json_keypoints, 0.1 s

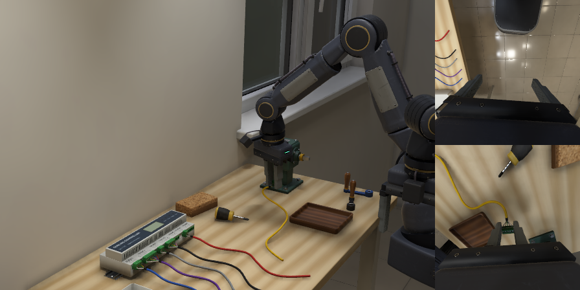R 86 -595 891, -10 3 -99, -27 -96 0, 25. L 441 -68 1031, 0 0 -100, 0 100 0, 110. Camera 1535 300 1555, -76 -57 -31, -61 79 2
{"right": {"points": [97.4, -598.4, 1010.1, 91.6, -573.0, 890.8, 79.6, -616.2, 890.6]}, "left": {"points": [441.1, -68.1, 1150.5, 440.8, -2.9, 1030.6, 440.9, -132.9, 1030.4]}}

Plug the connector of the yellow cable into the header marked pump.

{"right": {"points": [111.8, -598.4, 1010.1, 101.9, -585.3, 890.8, 97.6, -604.9, 890.7]}, "left": {"points": [440.9, -67.6, 1150.6, 440.8, -2.5, 1030.6, 440.8, -132.5, 1030.5]}}
